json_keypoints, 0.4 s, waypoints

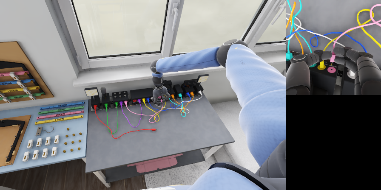R 773 -346 59, -8 -23 -97, 4 97 -23, 4, tips 0 -15 159, 15 9 160, -15 13 160. Base. Head -16 49. Camera 133 39 961, 63 -21 -75, -28 -96 4
{"arm": {"points": [782.6, -318.6, 175.4, 772.6, -357.8, 61.8, 773.4, -334.9, 56.3], "thumb": [0.0, -15.1, 158.5], "index": [15.2, 8.8, 159.6], "middle": [-15.2, 13.1, 160.0]}, "base": [0.0, 0.0, 0.000], "head": [-0.284, 0.851]}

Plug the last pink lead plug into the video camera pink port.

{"arm": {"points": [802.8, -320.9, 169.4, 792.9, -358.4, 55.4, 793.6, -339.0, 50.7], "thumb": [0.0, 5.2, 144.6], "index": [15.2, -5.9, 149.4], "middle": [-15.2, -5.9, 149.7]}}
